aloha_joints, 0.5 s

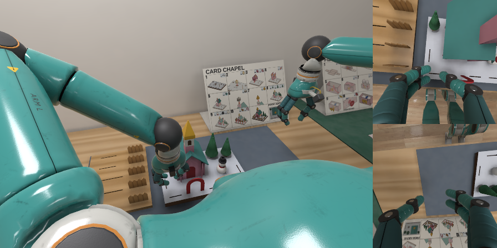R joints 92 87 -76 109 103 -87 -46, 426 -336 1022, 0 0 -100, 3 100 0, 42, tips 0 -30 145, 12 29 147, -12 29 147. L joints 120 55 -114 138 -111 57 25, 354 115 934, 31 -4 -95, 4 -100 5, 16, tips 0 17 145, 12 -16 147, -12 -16 147. Torso joints 478. Base. Camera -69 156 1429, 80 -18 -58, -24 -97 -3
[2.101, 0.964, -1.990, 2.417, -1.940, 0.998, 0.444, 0.13, 0.000, 0.017, 0.145, 0.012, -0.016, 0.147, -0.012, -0.016, 0.147, 1.613, 1.521, -1.325, 1.900, 1.794, -1.515, -0.804, 0.33, 0.000, -0.030, 0.145, 0.012, 0.029, 0.147, -0.012, 0.029, 0.147, 0.478, 0.000, 0.000, 0.000]

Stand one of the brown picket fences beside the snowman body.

[2.109, 1.133, -2.123, 2.236, -1.581, 0.769, -0.799, 0.13, 0.000, 0.017, 0.145, 0.012, -0.016, 0.147, -0.012, -0.016, 0.147, 1.611, 1.518, -1.327, 1.898, 1.793, -1.514, -0.804, 0.33, 0.000, -0.030, 0.145, 0.012, 0.029, 0.147, -0.012, 0.029, 0.147, 0.479, 0.000, 0.000, 0.000]
